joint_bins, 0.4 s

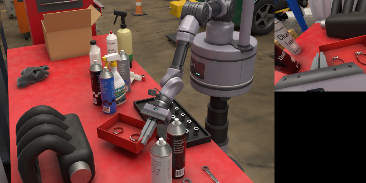R joints -38 74 71 15 -24 0, 646 458 79, 69 46 -56, 55 -83 -1, 4. Torso joints 329. Camera 983 1404 828, -29 -83 -47, -94 34 -4

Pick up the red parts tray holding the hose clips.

120 105 150 150 139 119 0 128
